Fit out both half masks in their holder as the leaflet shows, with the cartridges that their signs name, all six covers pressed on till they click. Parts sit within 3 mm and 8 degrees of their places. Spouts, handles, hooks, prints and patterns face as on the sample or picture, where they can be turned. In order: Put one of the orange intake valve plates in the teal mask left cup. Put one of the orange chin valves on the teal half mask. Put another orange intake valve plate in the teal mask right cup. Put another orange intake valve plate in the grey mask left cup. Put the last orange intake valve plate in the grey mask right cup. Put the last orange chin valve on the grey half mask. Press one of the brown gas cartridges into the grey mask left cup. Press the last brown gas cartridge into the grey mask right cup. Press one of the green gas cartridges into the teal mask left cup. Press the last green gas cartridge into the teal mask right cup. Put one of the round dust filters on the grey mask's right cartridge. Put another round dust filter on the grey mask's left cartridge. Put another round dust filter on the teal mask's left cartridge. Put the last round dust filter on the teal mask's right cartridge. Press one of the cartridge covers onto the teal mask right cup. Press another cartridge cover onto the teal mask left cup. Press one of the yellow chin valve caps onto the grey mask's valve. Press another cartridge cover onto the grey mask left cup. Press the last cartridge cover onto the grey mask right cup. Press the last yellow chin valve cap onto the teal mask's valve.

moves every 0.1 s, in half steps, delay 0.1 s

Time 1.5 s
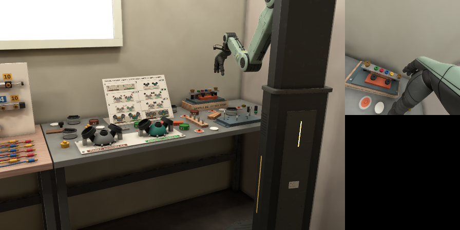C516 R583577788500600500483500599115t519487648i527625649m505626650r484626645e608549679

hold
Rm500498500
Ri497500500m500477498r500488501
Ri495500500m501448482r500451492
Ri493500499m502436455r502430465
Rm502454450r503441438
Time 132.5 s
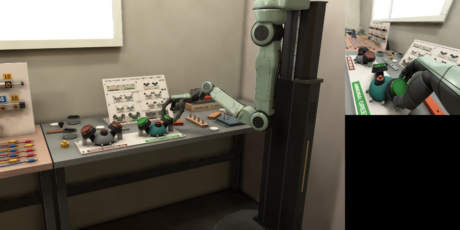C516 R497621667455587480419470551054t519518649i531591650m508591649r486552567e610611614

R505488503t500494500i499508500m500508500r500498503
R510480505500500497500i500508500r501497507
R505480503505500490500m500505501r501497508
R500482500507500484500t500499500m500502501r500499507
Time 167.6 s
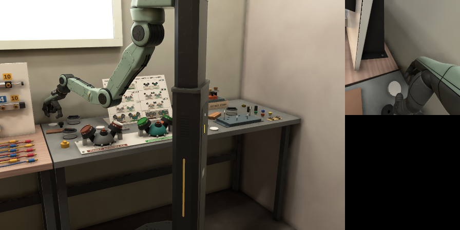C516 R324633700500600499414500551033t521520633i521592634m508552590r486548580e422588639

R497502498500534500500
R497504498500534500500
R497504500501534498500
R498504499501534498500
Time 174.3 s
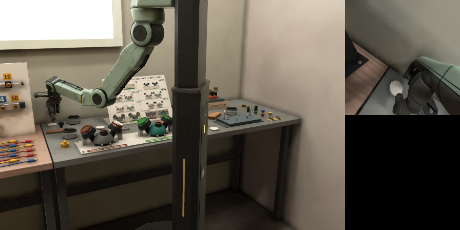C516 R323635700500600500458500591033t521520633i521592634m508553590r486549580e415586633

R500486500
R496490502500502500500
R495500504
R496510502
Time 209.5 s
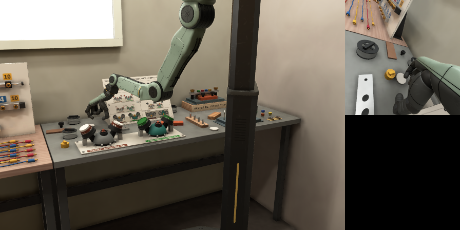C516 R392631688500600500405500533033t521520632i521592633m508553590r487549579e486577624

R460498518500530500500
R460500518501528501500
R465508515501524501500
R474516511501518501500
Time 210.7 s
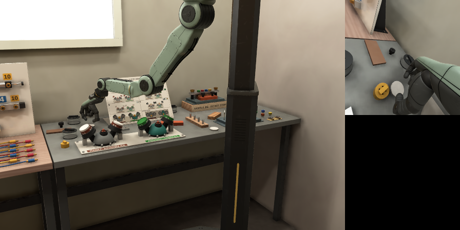C516 R380636694500600500419500558033t521520633i521592634m508553590r487549579e475569627

R501528501
R500526500
R500520500
R500516500t501503495i501498497
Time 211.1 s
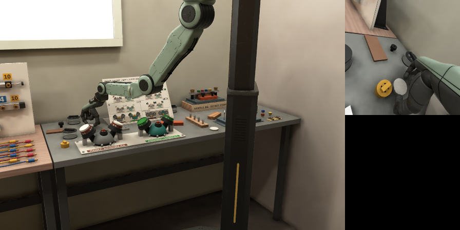C516 R381642694500600500419500559036t520518635i520594636m508553590r487549579e474569627

R500512500t502506493i502494494
R501510499
R500508500t501504497i501496497
R500508500t500499502i500501500
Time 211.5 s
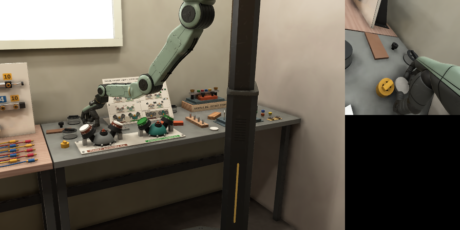C516 R381645694500600500419500559028t522524629i522589631m508553590r487549579e474568628

Rt499497503m500500499
R501506499m500500498r500500499
Rt500499500i500499499
hold
Rm500500499r500500499
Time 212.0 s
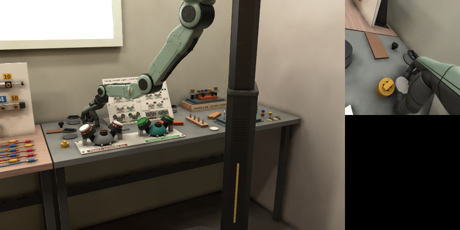C516 R381645694500600500419500559030t521522630i522590631m508553588r487549579e473568628

R500502500t500500501
R500500500
R501496499
R503492500t500500499
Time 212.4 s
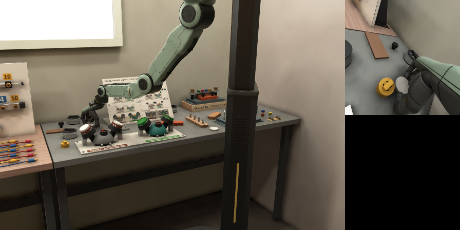C516 R381645694500600500419500559030t521522630i522589630m508553587r487549578e473568628

R500486500
R500478500
R500470500
R500466500
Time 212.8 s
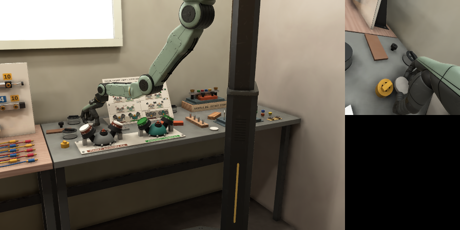C516 R381642694500600500419500559030t522522630i522589630m508553587r487549578e474569627

R500468500
R500480500
hold
hold
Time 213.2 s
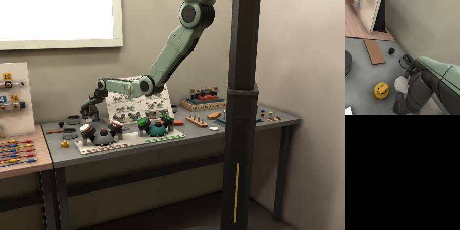C516 R381636694500600501419500559030t522522629i522589630m508553587r487549578e475570627

R505492497
R514484491
R530478481501500499500
R547478472501500496500
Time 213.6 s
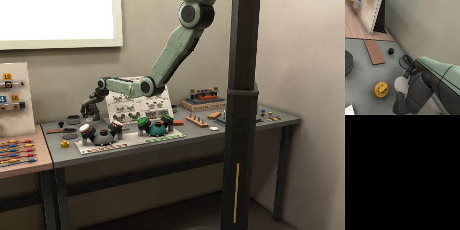C516 R382634693500600500419500559030t522522629i522589630m508553587r487549578e477571625

R563476462504502493500
R575476455505504488500
R581478449508504483500
R583478446509504478500
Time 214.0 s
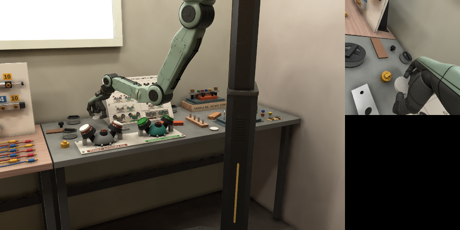C516 R396629685505600504420501560030t522522629i522589630m508553587r487549578e487580616

R585478444509506478500
R586478446510506477500
R588478444510506477500
R588478444510506477500
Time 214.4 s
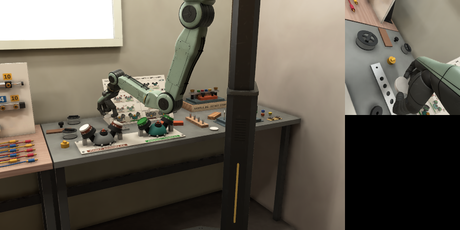C516 R415623674519597511423508563030t522522629i522589630m508553587r487549578e499587605

R586478446510506477500
R586478446510506477500
R588478444510504477500
R589480445507504480500
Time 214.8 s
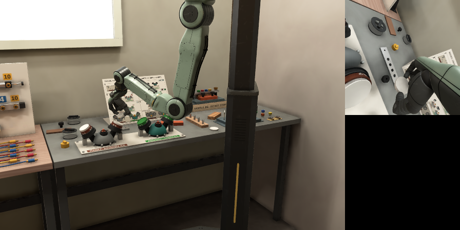C516 R435618662535592518428514568030t522522629i522589630m508553587r487549578e510591595

R582486453505504486500
R574492462504502490500
R555502474
R535510488
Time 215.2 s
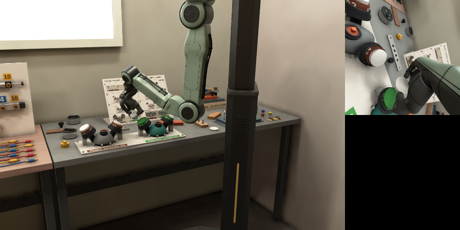C516 R454614652544587522431517570030t522522629i522589630m508553587r487549578e523592588

R517508496
hold
R500502500
hold
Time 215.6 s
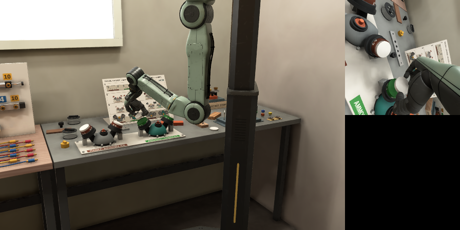C516 R459616650545587522431518570030t522522629i522589630m508553587r487549578e528592585

hold
R503506503
R507514504500502500500
R510520504
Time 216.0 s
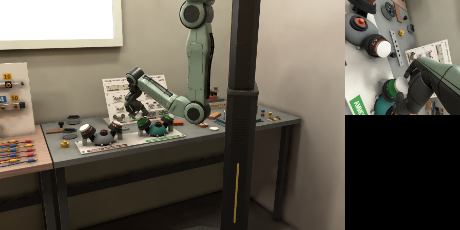C516 R459616650545587522431518570030t522522629i522589630m508553587r487549578e528592585

R510520504
R507514504
R506510503
Rt500500502i500500502
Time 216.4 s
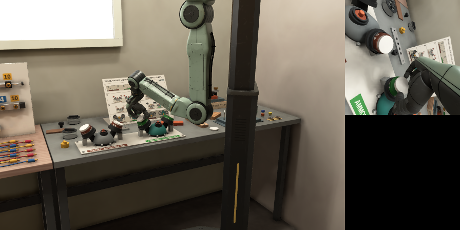C516 R461620651545587521432518571030t522522629i522589630m508553587r487549578e530592584

Rt498499503i499502504m500500501r500500501
R500500500t499498504i499504505m500500502r500500502
Rt498498503i499503504
Rt500498502
